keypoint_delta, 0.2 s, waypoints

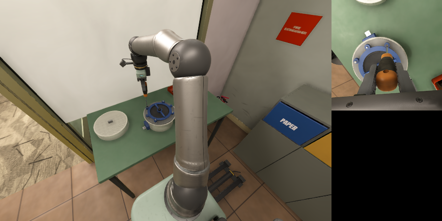R -129 426 592, 0 100 0, -13 0 99, 31. Base. Camera 723, 0 73 68, 100 0 0

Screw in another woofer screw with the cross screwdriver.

R499502500477500512523500488 B500500500
